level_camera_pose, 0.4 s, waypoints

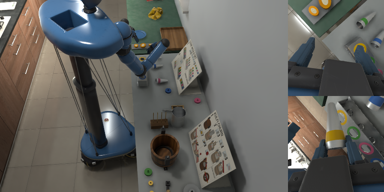R 51 1378 1728, -52 74 43, 54 68 -50, 44. L -93 1360 1897, 31 91 29, 69 0 -72, 94. Base. Camera 1587, 0 75 66, 100 0 0
R513844682448574543554568450044 L477840724531591529569500428094 B500500500

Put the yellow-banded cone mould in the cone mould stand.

R511844684447573544532565431031
